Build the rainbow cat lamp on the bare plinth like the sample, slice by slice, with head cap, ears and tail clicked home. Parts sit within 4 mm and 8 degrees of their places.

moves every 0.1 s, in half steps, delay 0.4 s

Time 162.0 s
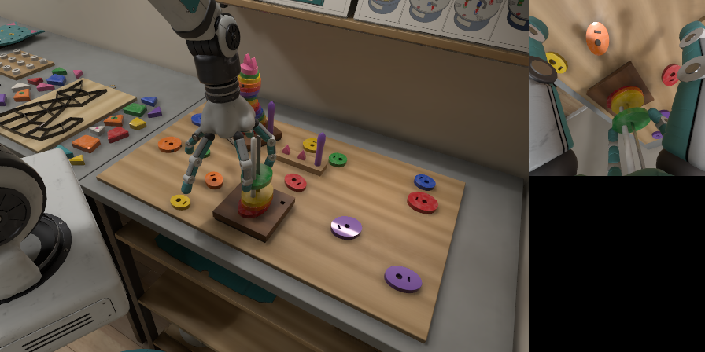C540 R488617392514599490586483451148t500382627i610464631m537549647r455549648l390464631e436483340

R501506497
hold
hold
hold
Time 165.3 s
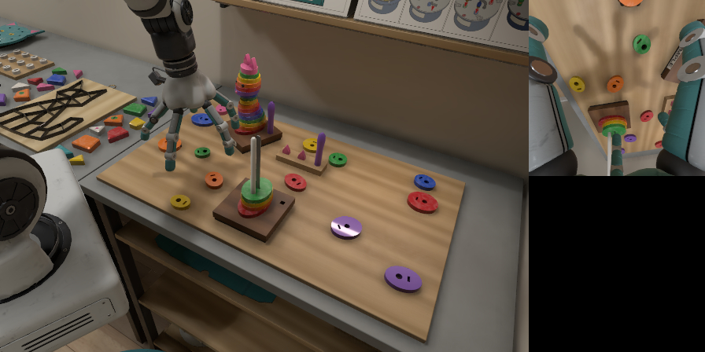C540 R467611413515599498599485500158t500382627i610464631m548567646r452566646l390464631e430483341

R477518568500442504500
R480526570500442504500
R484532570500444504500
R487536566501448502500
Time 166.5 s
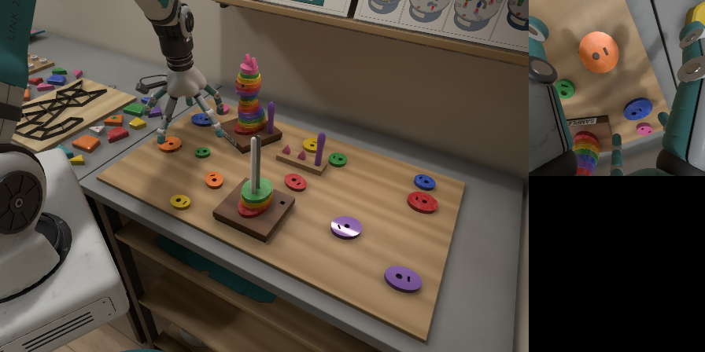C540 R454628456503600507541492591158t500382627i610464631m548567646r452566646l390464631e434499374

R500498496500500500500
hold
hold
R503504497500492500500
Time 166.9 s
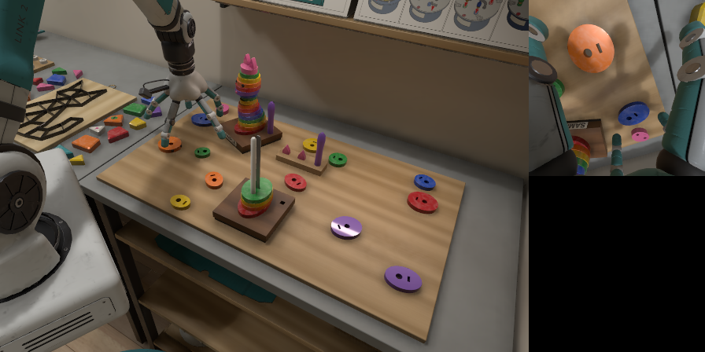C540 R454631458503600507538492592158t500382627i610464631m548567646r452566646l390464631e435502378

R506510498500486500500
R506514498500490500500
R501516497
R499514498
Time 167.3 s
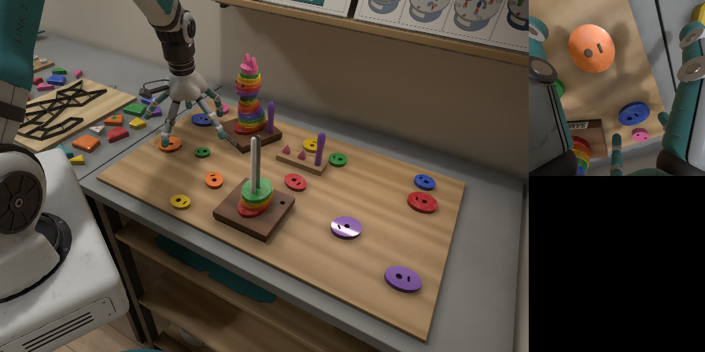C540 R454631458503600507538492592158t500382627i610464631m548567646r452566646l390464631e435502378

R499512498
R500508496
R500506496
hold
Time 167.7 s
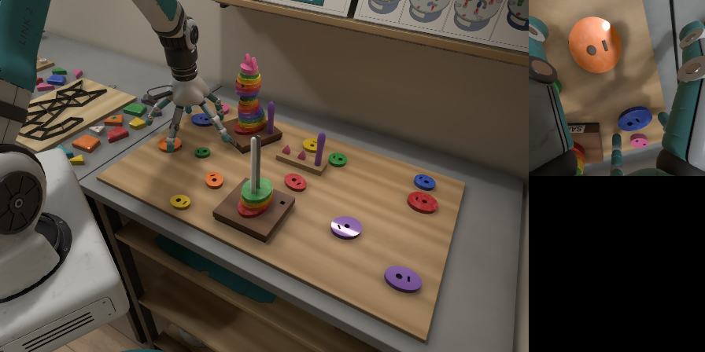C540 R455635458502600507532493594158t500382627i610464631m548567646r452566646l390464631e436503379

hold
hold
hold
Rm495493501r505494501
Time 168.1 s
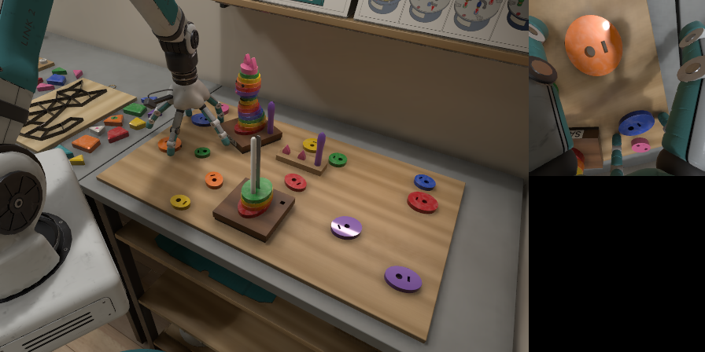C540 R455637457502600507532493594158t500382627i610464631m548567646r452566646l390464631e436504380

Rm492488502r509489502
Rm492488502r508489502
Rm491487501r509488501
R498500496m489485501r510486501
Rm489486500r511485500
Rm488486500r512486500
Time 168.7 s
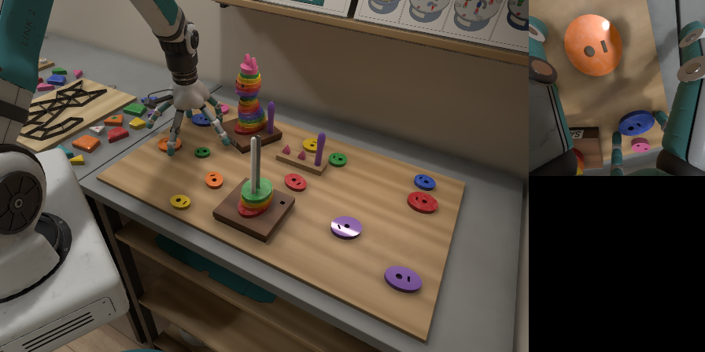C540 R455637458502600507532492594158t500382627i610464631m544560647r456560647l390464631e436505380

Rm487489499r513489499
Rm485492499r515493499
hold
hold
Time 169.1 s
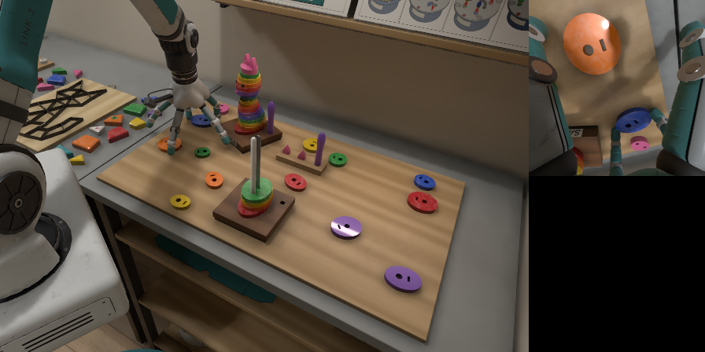C540 R455636458503600508532492594148t500382627i610464631m540550648r460550648l390464631e436504380

R501486491
R503466486498506501500
R507446480500516500500
R511436469501524497500
R516428456501532497500
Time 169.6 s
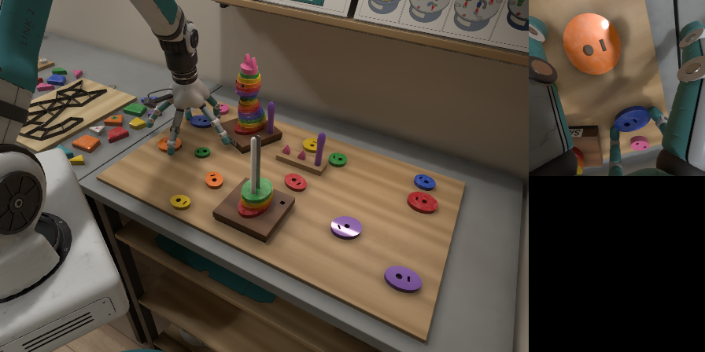C540 R455636458503600508532491594144t500382627i610464631m539547648r461547648l390464631e436504380

R520424446502540499500
R521426443502546499500
R523430442502550499500
R523432442501552497500
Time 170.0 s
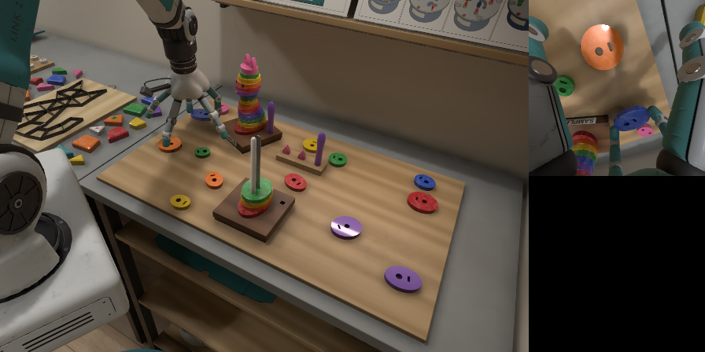C540 R456627454504600508542491590143t500382627i610464631m539545648r461546648l390464631e435498373

R522436440501552497500
R525440441501554497500
R525442441501554497500
R526444439500554496500
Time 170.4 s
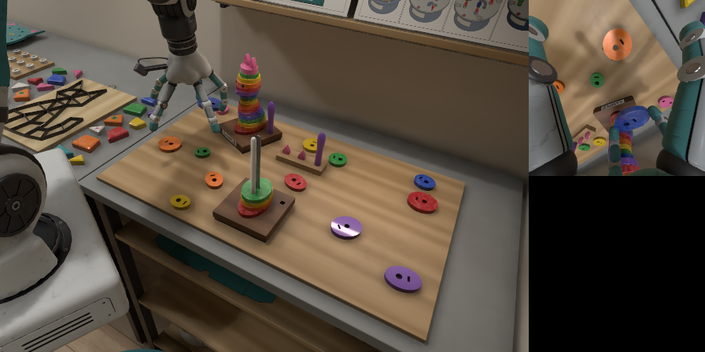C540 R461611442507599508569490571143t500382627i610464631m539545648r461546648l390464631e433489358

R528444438500554496500
R530446437498554496500
R532446437498554496500
R535448435498552496500
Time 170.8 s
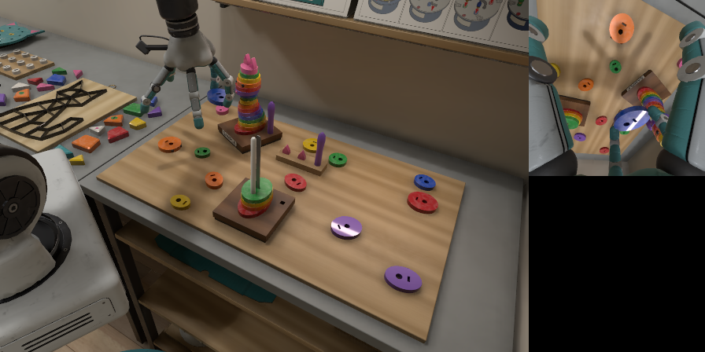C540 R466598430511599505592488538143t500382627i610464631m539545648r461546648l390464631e430483344

R536452432499550498500
R539460429499546498500
R541468428498540496500
R539482433498534496500
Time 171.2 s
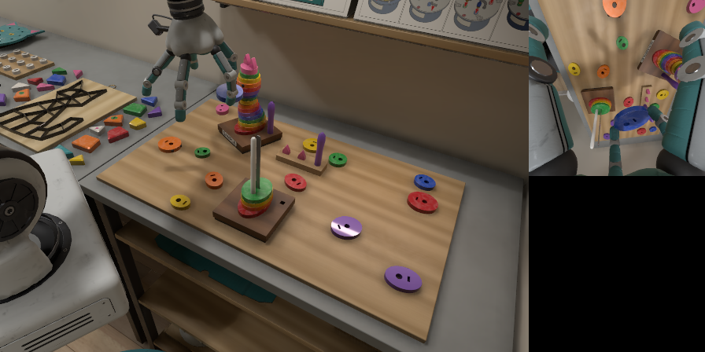C540 R473586416515599500599485498143t500382627i610464631m539545648r461546648l390464631e427481332

R534498442497526499500
R527512456497518499500
R520518470499510498500
R510514483
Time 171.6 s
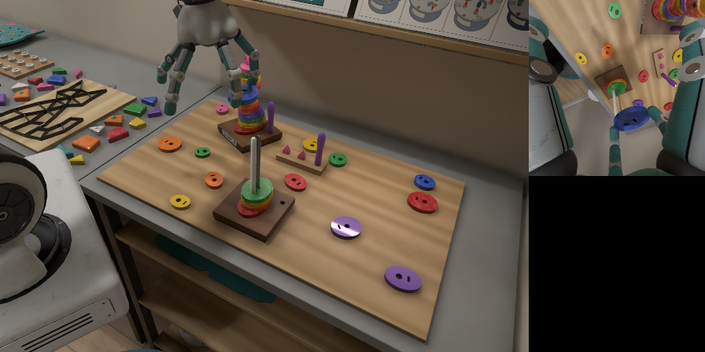C540 R481578401516599494592483464143t500382627i610464631m539545648r461546648l390464631e423480323

hold
hold
hold
hold
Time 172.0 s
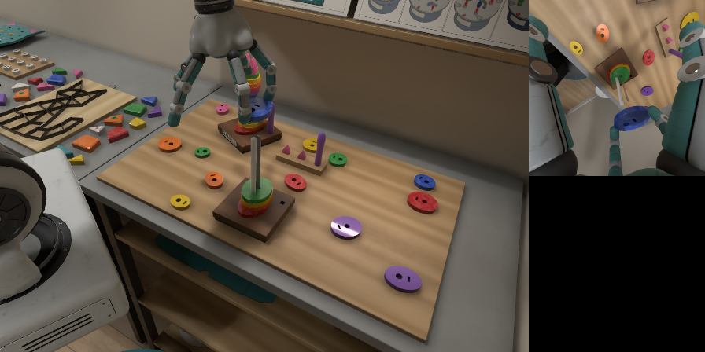C540 R487579392515598491585482451143t500382627i610464631m539545648r461546648l390464631e422480321

R501510497499502498500
R501524497498502496500
R499530498498500496500
R499528498
R501524497
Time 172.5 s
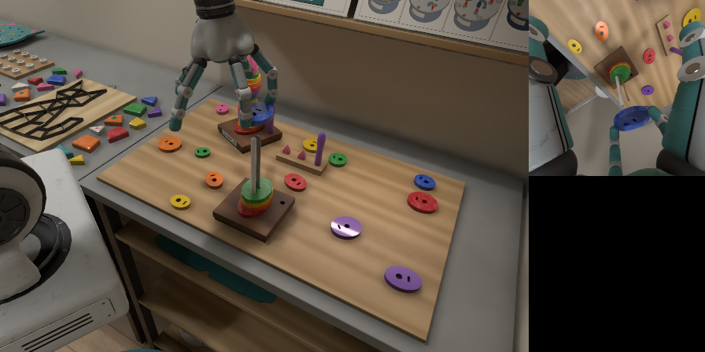C540 R488580391515598491585482451143t500382627i610464631m539545648r461546648l390464631e422480321

R500520496
R500516496
R499512498
R499514498
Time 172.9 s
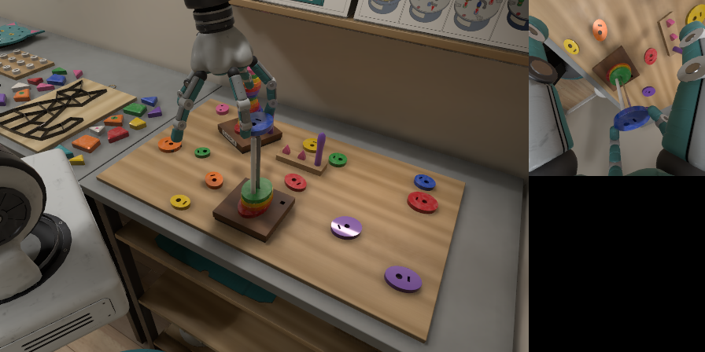C540 R488586391517598490585480451143t500382627i610464631m539545648r461546648l390464631e423480323

R501518497
R501532497
R499548498
R499564498
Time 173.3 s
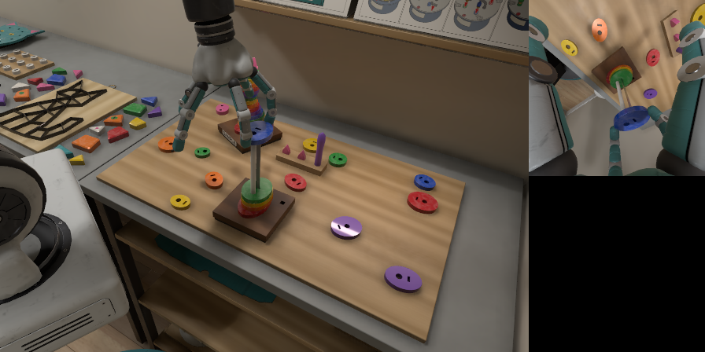C540 R488590391517598490585480451143t500382627i610464631m539545648r461546648l390464631e424480325

R501574497
R501574497
R499566498
R498554496
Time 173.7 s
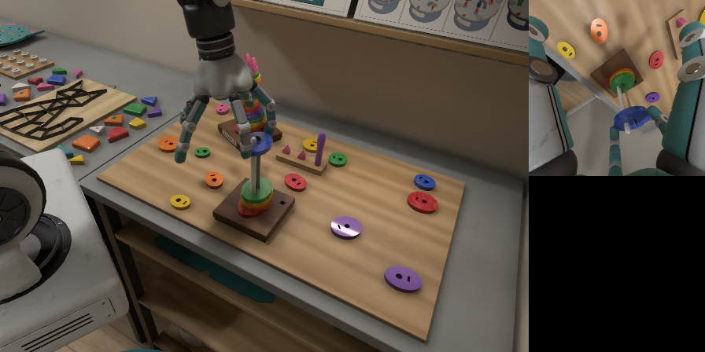C540 R488597391517598490585480451143t500382627i610464631m539545648r461546648l390464631e427480328

R498542496
R499532498
R499524498
R498512496
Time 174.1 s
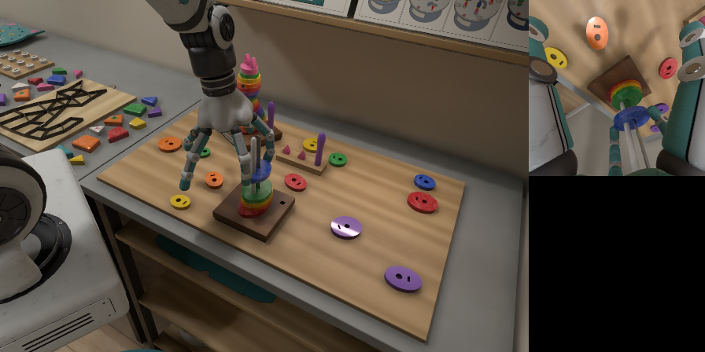C540 R488613391517598489585480451143t500382627i610464631m539545648r460546648l391464631e433482337

hold
R499498498
hold
Rm507509500r493509500
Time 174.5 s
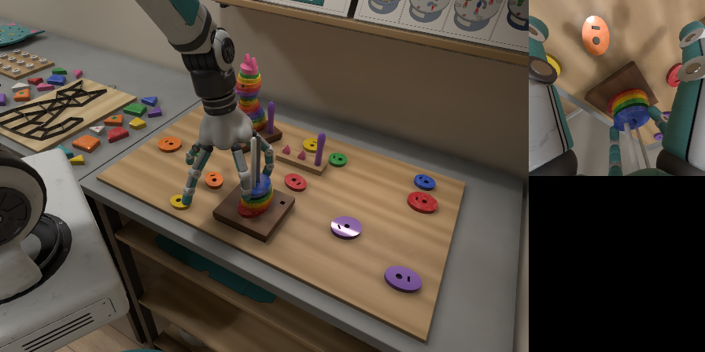C540 R488621391517598489585480451143t500382627i610464631m539545648r460546648l391464631e437484342

Rm510514498r490514498
Rm511515498r490515498
Rm508513497r492514497
Rm502508499r498507499
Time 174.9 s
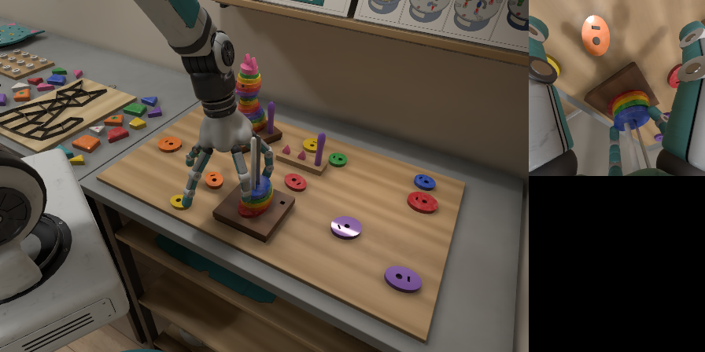C540 R488622391517598490585480451143t500382627i610464631m539545648r460546648l391464631e437484342

Rm498503500r502502500
Rm497501501r504499501
Rm497499501
hold
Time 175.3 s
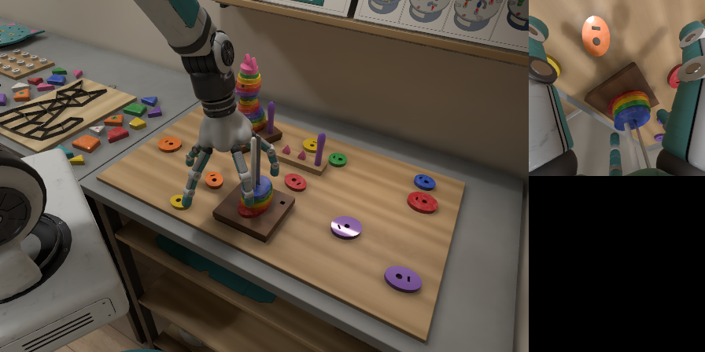C540 R488622391517598490585480451158t500382627i610464631m550561646r450562646l391464631e437484342

Rm499500500
Rr501500500
hold
hold
R495478498
